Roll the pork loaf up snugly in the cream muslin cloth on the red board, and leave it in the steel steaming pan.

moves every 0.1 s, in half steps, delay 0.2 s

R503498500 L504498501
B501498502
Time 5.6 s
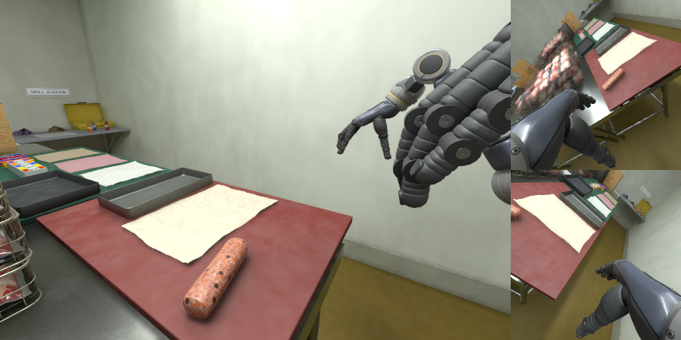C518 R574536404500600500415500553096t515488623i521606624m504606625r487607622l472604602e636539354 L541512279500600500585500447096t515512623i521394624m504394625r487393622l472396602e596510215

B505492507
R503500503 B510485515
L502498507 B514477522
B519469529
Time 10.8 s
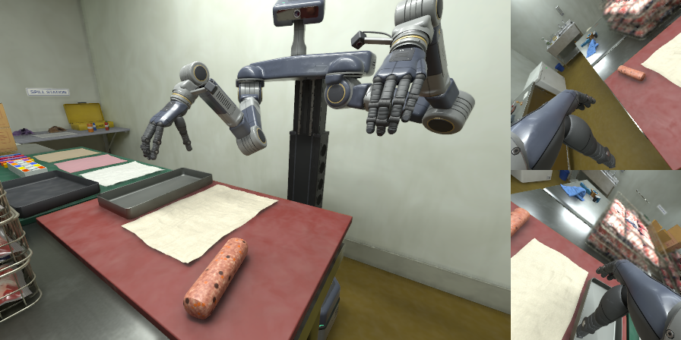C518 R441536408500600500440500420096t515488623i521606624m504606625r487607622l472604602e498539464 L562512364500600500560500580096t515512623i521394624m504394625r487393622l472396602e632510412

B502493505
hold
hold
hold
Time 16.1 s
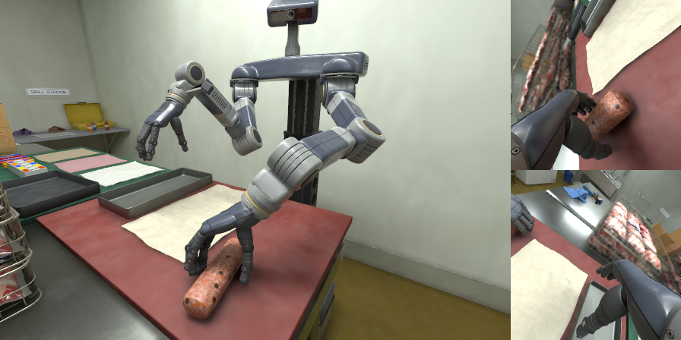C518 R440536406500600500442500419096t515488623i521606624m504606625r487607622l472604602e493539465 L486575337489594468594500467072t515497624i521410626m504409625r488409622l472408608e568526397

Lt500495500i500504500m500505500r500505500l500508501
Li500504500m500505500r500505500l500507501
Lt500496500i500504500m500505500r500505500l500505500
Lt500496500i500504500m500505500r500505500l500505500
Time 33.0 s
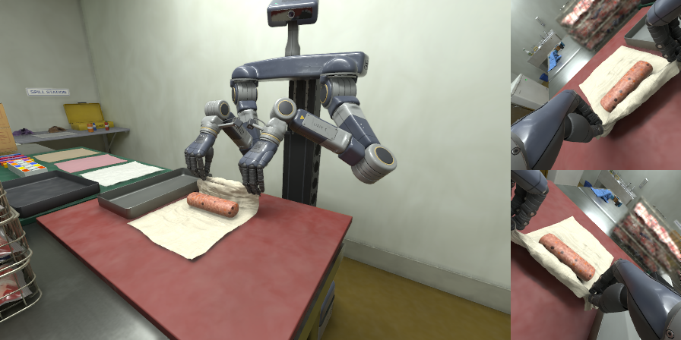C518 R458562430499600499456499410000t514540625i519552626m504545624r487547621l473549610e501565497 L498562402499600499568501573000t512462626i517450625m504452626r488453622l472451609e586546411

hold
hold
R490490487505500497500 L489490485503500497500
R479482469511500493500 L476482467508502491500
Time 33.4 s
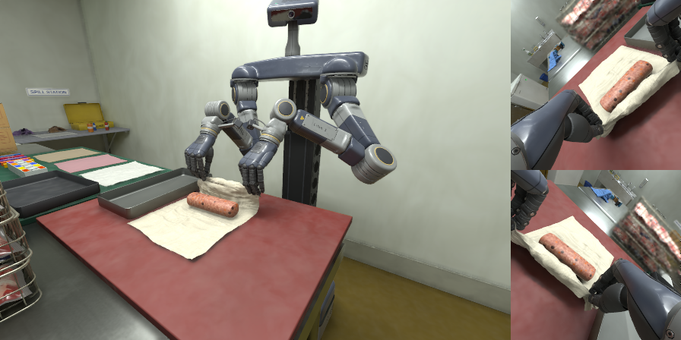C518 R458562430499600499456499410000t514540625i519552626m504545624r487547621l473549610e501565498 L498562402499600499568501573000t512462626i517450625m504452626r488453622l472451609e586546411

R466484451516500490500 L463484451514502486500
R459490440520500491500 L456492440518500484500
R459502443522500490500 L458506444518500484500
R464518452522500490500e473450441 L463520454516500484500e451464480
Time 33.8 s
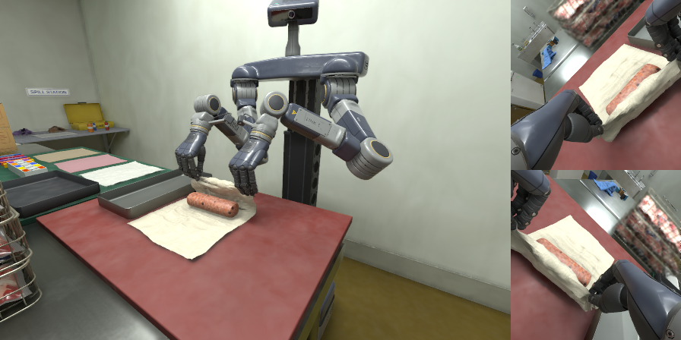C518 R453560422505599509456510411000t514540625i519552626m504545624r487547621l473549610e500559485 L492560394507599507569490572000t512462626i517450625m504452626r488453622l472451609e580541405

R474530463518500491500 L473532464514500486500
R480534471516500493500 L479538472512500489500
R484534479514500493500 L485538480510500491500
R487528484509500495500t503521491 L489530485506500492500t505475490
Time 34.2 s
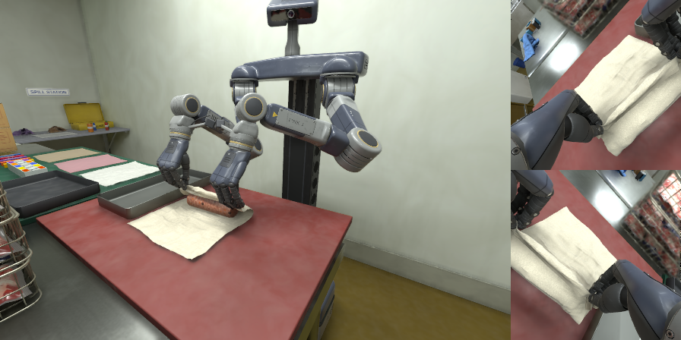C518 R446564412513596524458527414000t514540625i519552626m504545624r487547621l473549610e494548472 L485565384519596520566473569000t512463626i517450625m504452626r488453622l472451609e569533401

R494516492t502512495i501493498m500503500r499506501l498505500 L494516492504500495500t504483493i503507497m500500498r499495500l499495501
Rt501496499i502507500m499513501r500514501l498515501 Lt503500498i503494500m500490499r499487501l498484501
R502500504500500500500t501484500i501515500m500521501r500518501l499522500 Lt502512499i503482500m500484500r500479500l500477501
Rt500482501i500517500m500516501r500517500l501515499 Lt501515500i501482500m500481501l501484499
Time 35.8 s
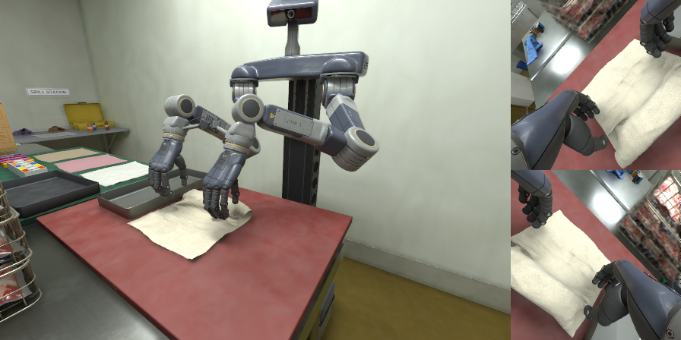C518 R443562407510598519457521412043t515518624i521576625m504576625r487576621l472579609e491545470 L482562380514598515568480571043t515482625i521424625m504424625r488423621l472422609e567533401

R497484500492500504500 L497480497494500508500
R497494500 L500494500497500503500
R499498502 L500500503
hold
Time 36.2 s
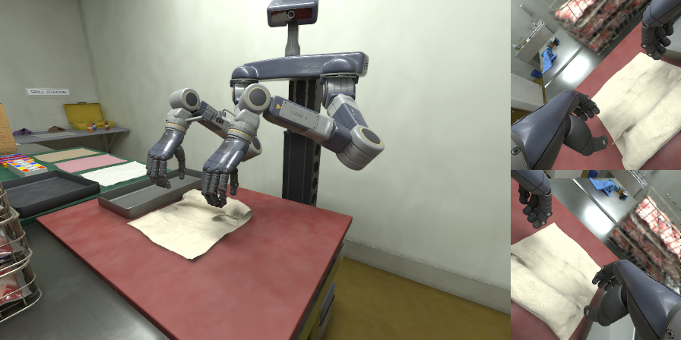C518 R442556406505599509456510411043t515518624i521576625m504576625r487577621l472579609e493547471 L481556378506600507569491572043t515482625i521424625m504424625r488423621l472422609e569532400

hold
hold
L500498503
R500498503 L500496503
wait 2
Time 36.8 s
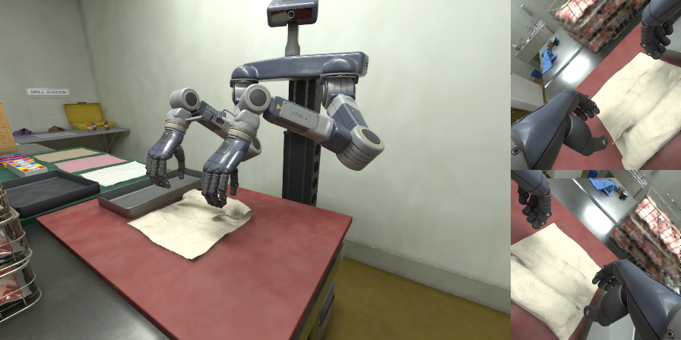C518 R442556406505599509456510411043t515518624i521576625m504576625r487577621l472579609e493547470 L482556378506600507569490572043t515482625i521424625m504424625r488423621l472422609e570532400

hold
Lt505498500i500496500m500499500
Lt530483498i501481499m500488502r500495501l500499500
Lt549462485i503460492m500466501r499480501l498492499
Lt546443468i505444476m500444491r497460495l493478494
Lt517437457i504456474m500446482r496446481l490465483
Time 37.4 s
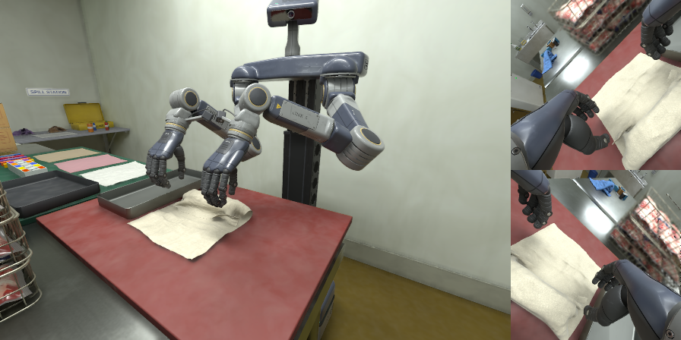C518 R442556406505599509456510411043t515518624i521576625m504576625r487577621l472579609e493547470 L482556378506600507569490572045t526478625i521417626m504420626r488422622l472421609e569532400

Lt488448462i502479484m500466482r496457477l492471482
Lt486473480i501493492m501485489l495480483
Lt490490493i501496496m501492492r499491491
Lt495498500m500494493l499495495
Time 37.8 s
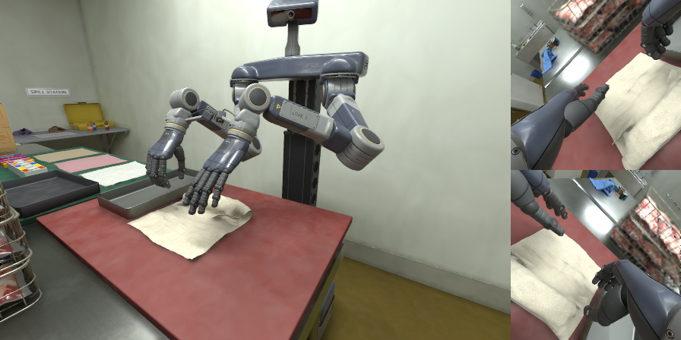C518 R442556406505599509456510411043t515518624i521576625m504576625r487577621l472579609e493547470 L481556378506600507569490572039t571415587i526362602m504360615r484370611l464392599e569532400

R496498515497502503500t500492500i500508500m500508500r500508500l500507500 L500504516497498500500t497499500i500499499
R488496537493504505500t500484500i500516500m500516500r500516500l501512500 L496514539493494502500
R477494562491506505500l501511499 L495524566488488505500m500499499
R468492582486508507500i500508500e505532535 L491532589484484507500
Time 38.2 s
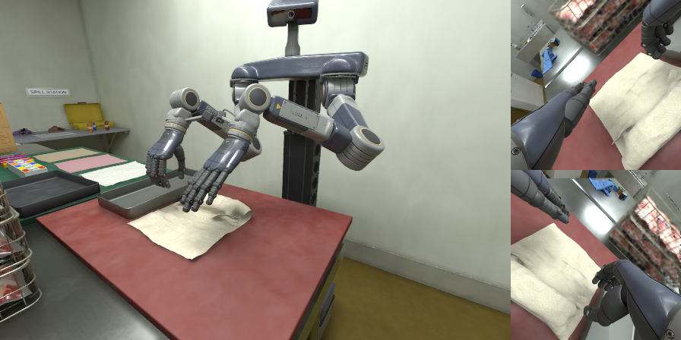C518 R442556406505599509456510411044t515517624i521576625m504577625r487577621l472579609e493547471 L482556379506600507569491572029t556396574i527356597m504348604r482356598l460378585e570532400

R462490596484510510500l500503499 L491538599482484509500
R461492600484510510500 L491542602482484509500e478538529
R462492599485510508500 L492548585484486507500e477532528
R464492593485510508500 L495554556489490504500e487530525
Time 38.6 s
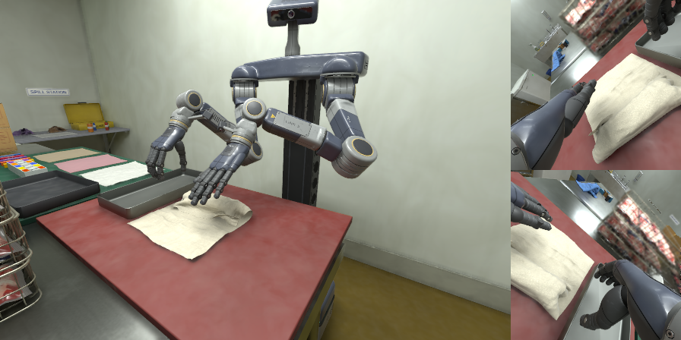C518 R435555423499600498450498413075t515502624i521592625m504592625r487592621l473590609e494555479 L480563396501600496561503580029t556396574i527357597m504347602r482356598l460377585e568541405

R469494578488508508500 L498554530496494502500e499526523
R477496559492506506500 L500550513499498502500e507518516
R487496534495502503500 L502536501
R496498515
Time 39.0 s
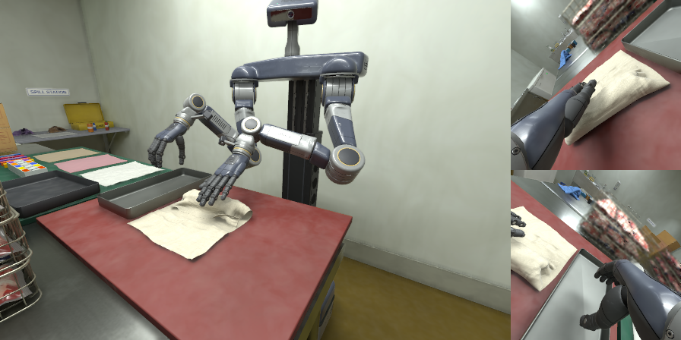C518 R426553442491599487445485418076t515501624i521592625m504592625r487592621l473594607e492562489 L478574409498599487554512583029t556396574i527357597m504347602r482356598l460377585e566547411

hold
L502498501
hold
hold
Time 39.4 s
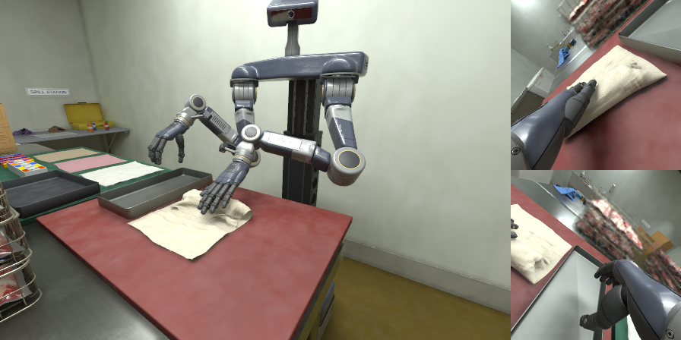C518 R424553446490598485444482419076t515501624i521592625m504592625r487592621l472594607e492563491 L478579409497599487554512583029t556396574i527357597m504347602r482356598l460377585e567549412

hold
R503500500
L501498498
hold
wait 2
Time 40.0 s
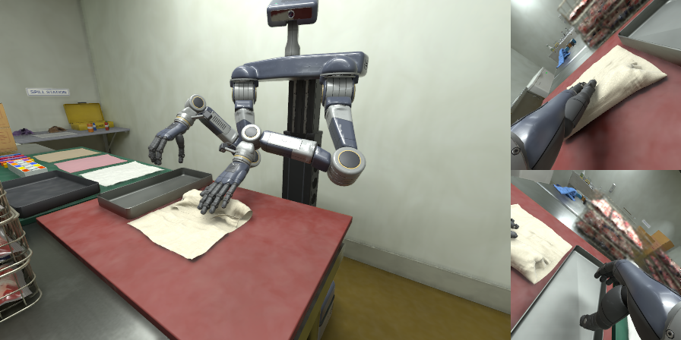C518 R425553446490598485444482419076t515501624i521592625m504592625r487592621l473594607e492563491 L478579409497599487554512583029t556396574i527357597m504347602r482356598l460377585e567549412

L502504504
L503514505498504499500
L505518504498506499500
L503514503
L502512501
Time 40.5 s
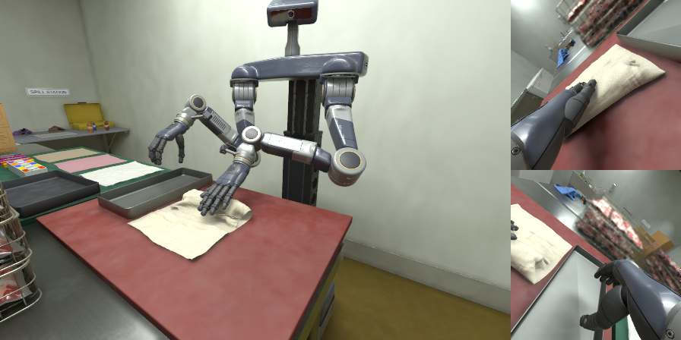C518 R425553446490598485444482419076t515501624i521592625m504592625r487592621l472594607e492563491 L479581409497599486555513582029t556396573i527357597m504347602r482356598l460377585e568549413

L498510496t499501503
L493510489
L490512481t500502504
L485514474500500497500
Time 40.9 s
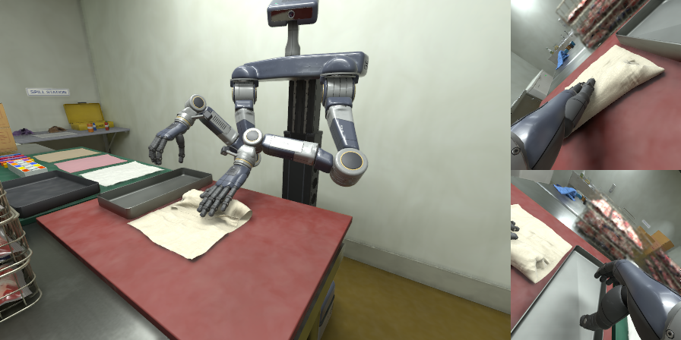C518 R425553446490598485444482419076t515501624i521592625m504592625r487592621l472594607e492563491 L478582408496599486556514582028t555395571i527357597m504347602r482356598l460377585e569550413

L480512468498500499500t500502504
L476516460494500501500t500503505
L473520457489500504500
L473522457486500504500t500503505
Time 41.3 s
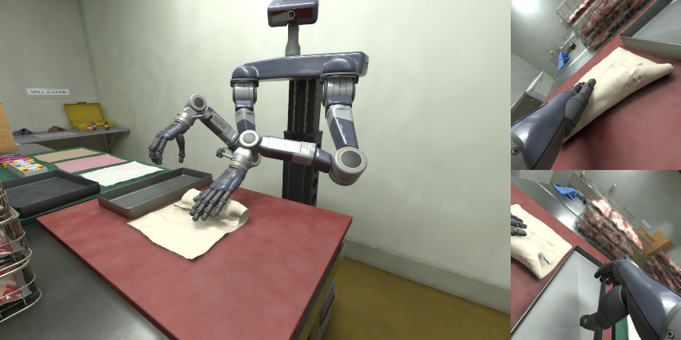C518 R425553446490598485444482419076t515501624i521592625m504592625r487592621l472594607e492563491 L474582401494599484555517582028t556395573i527357597m504347602r482356598l460377585e568549412

L475524458487500503500t500502504
L475518461492500501500
L477520462t501501501
L478522458t500500501
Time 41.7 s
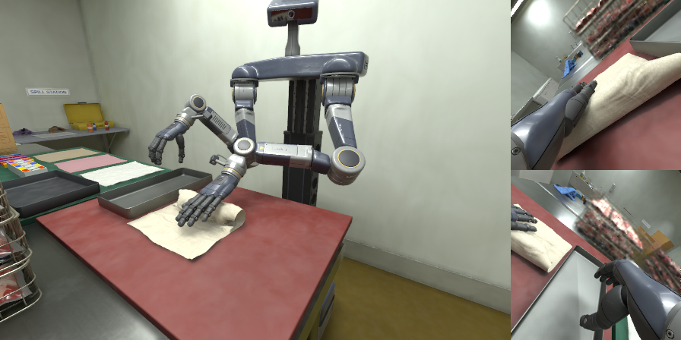C518 R425553446490598485444482419076t515501624i521592625m504592625r487592621l472594607e492563491 L467583392487596476554527579031t556398577i527357597m504347602r482356598l460377585e566548412

L476520460
L478518461t502501499
L477514465t502500498
L482498475t501499498
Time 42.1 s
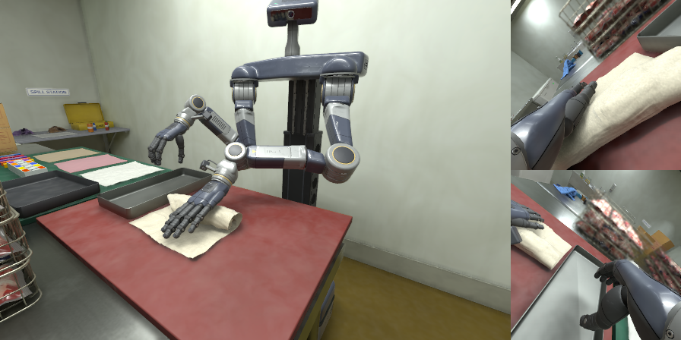C518 R425553446490598485444482419076t515501624i521592625m504592625r487592621l472594607e492563491 L462585383489596476554526580031t555398578i527357597m504347602r482356598l460377585e562546410

L493482489t500499498
L503466505t500498498
L513456522501500498500
L526460540505500497500
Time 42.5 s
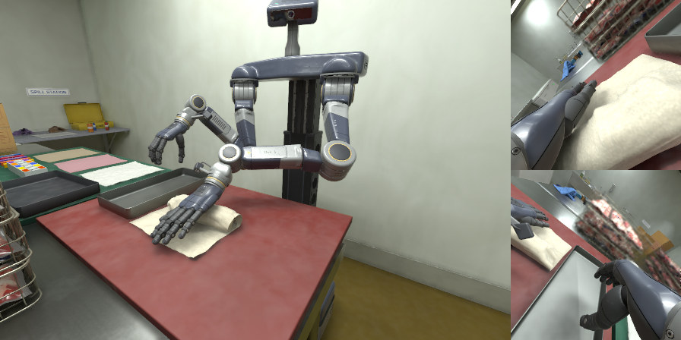C518 R425553446490598485444482419076t515501624i521592625m504592625r487592621l472594607e492563491 L459584378489596475554527580030t556397575i527357597m504347602r482356598l460377585e559543409

L541470560511500493500t499500500
L546482570512500492500
L543486570512500492500
L537488559509500492500
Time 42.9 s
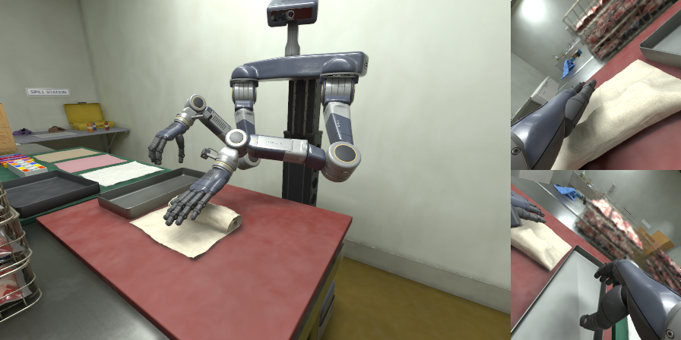C518 R425553446490598485444482419076t515501624i521592625m504592625r487592621l472594607e492563491 L466576388492598480555521581029t555396574i527357597m504347602r482356598l460377585e562544409

L529490543508500494500
L517496527
L507498514
hold
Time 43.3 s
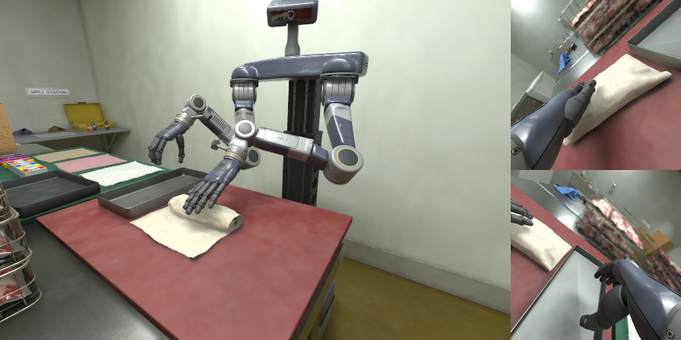C518 R425553446490598485444482419076t515501624i521592625m504592625r487592621l472594607e492563491 L473574399496599486556513582029t555396574i527357597m504347602r482356598l460377585e564547411

hold
hold
hold
hold
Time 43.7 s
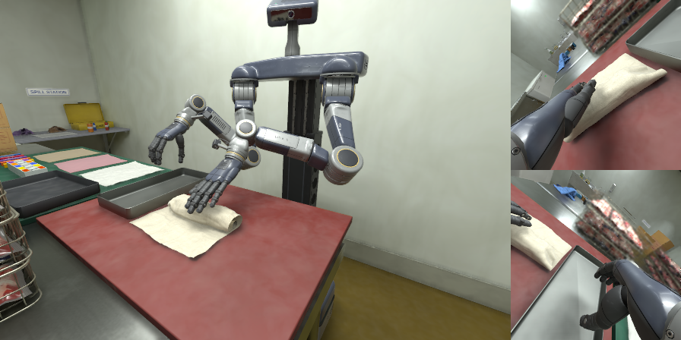C518 R425553446490598485444482419076t515501624i521592625m504592625r487592621l472594607e492563491 L473574400497599487556513582029t555396574i527357597m504347602r482356598l460377585e564547411

hold
hold
L500500500
L497514495
L492528491
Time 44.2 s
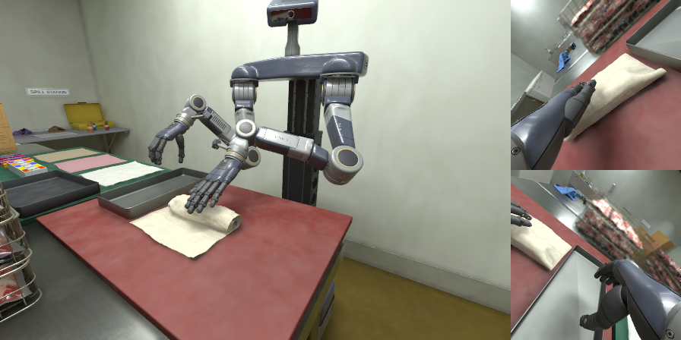C518 R425553446490598485444482419076t515501624i521592625m504592625r487592621l472594607e492563491 L473574400497599487556513582029t555396574i527357597m504347602r482356598l460377585e564547411

L492526491501498498500
L497514495
L498506499
hold
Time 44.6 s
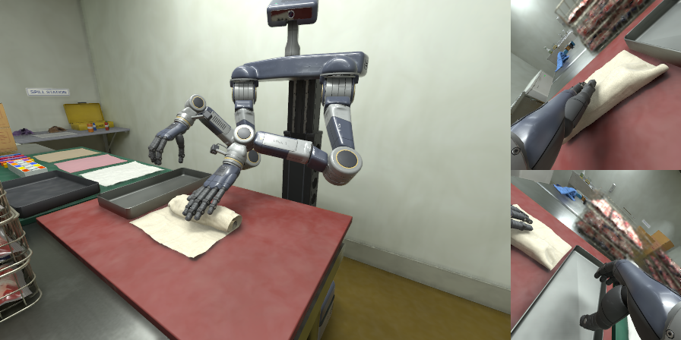C518 R425553446490598485444482419076t515501624i521592625m504592625r487592621l472594607e492563491 L472579398498599487556512582029t555396574i527357597m504347602r482356598l460377585e564548412

L500504497
L498506493
L493506486
L487506481
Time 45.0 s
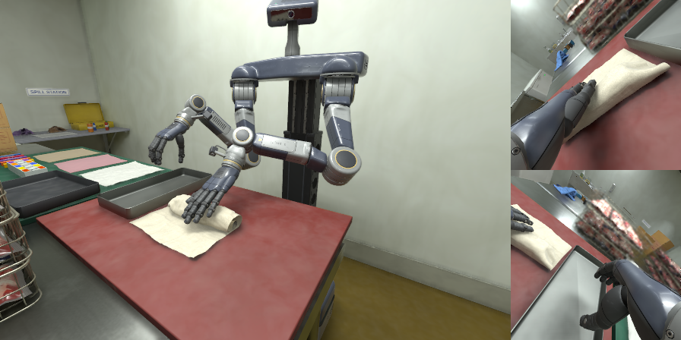C518 R425553446490598485444482419076t515501624i521592625m504592625r487592621l472594607e492563491 L471580398498599487555512582029t555396574i527357597m504347602r482356598l460377585e564549413

L483506473499500502500
L480506468495500503500
L477508462489500507500
L474512460485500511500
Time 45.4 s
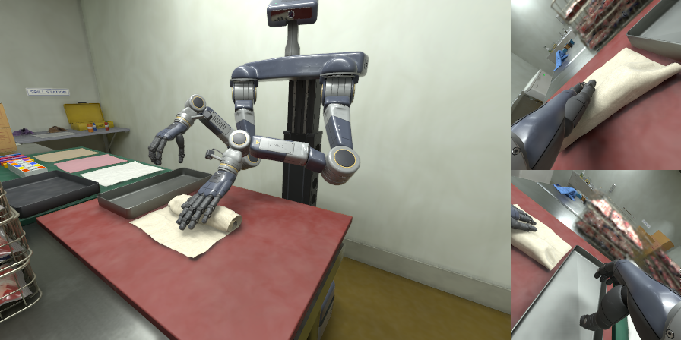C518 R425553446490598485444482419076t515501624i521592625m504592625r487592621l472594607e492563491 L469582393498599487555512582029t555396574i527357597m504347602r482356598l460377585e562548412

L474512460485500511500
L475512461488500508500
L475510461492500504500
L478508461496500502500
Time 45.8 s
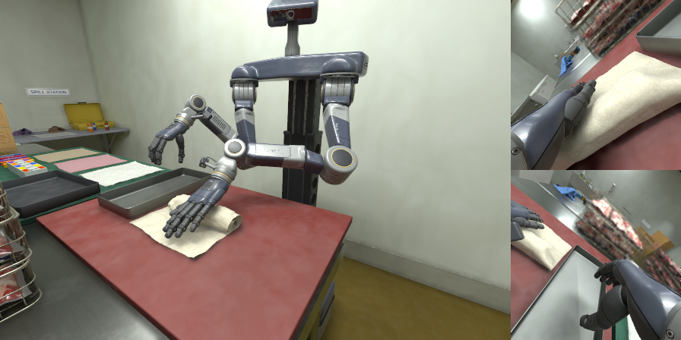C518 R425553446490598485444482419076t515501624i521592625m504592625r487592621l472594607e492563491 L463584384492597478554523581029t555396574i527357597m504347602r482356598l460377585e561548412

L478508464
L478512464
L477516465
L480516465
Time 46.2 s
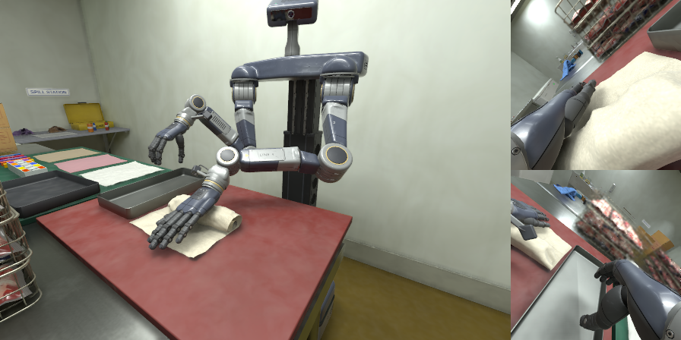C518 R425553446490598485444482419076t515501624i521592625m504592625r487592621l472594607e492563491 L458586376490596475554526580029t555396574i527357597m504347602r482356598l460377585e556545412

L487498478
L497472495
L509456510502500501500
L518452525504500498500
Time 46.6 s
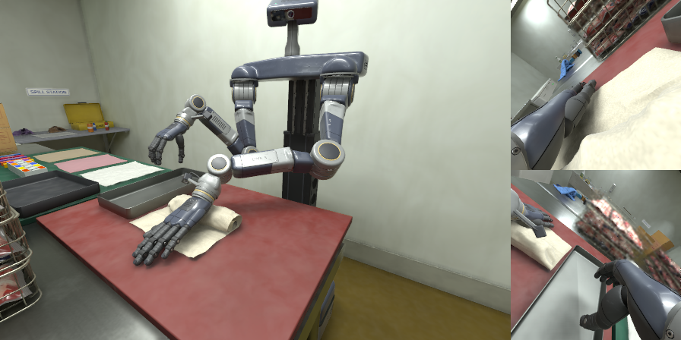C518 R425553446490598485444482419076t515501624i521592625m504592625r487592621l472594607e492563491 L452589368490596475554526580029t555396574i527357597m504347602r482356598l460377585e551543411

L531462547507500495500
L543476564511500493500
L546486572512500492500
L545488568512500492500
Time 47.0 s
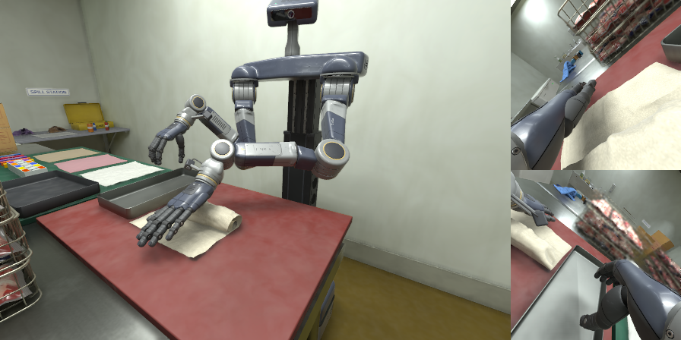C518 R425553446490598485444482419076t515501624i521592625m504592625r487592621l472594607e492563491 L456580373491597477554524581029t555396574i527357597m504347602r482356598l460377585e555543410

L535492555509500492500
L525494539507500495500
L513496522
hold
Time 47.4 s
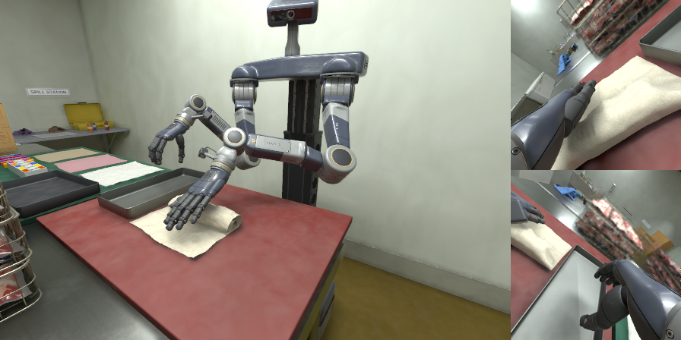C518 R425553446490598485444482419076t515501624i521592625m504592625r487592621l472594607e492563491 L465578387496599485555515582029t555396574i527357597m504347602r482356598l460377585e560547412

L500498503501500498500
hold
L503500503
L510502516
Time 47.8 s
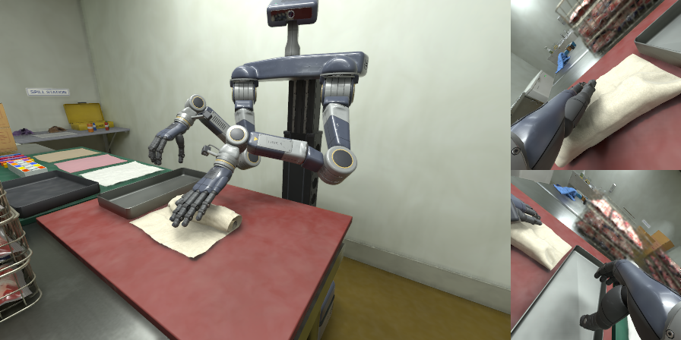C518 R425553446490598485444482419076t515501624i521592625m504592625r487592621l472594607e492563491 L467577390497599487555512582029t555396574i527357597m504347602r482356598l460377585e560548413

L520504532499502502500
L522506539e518514510
L522506536
L515504523
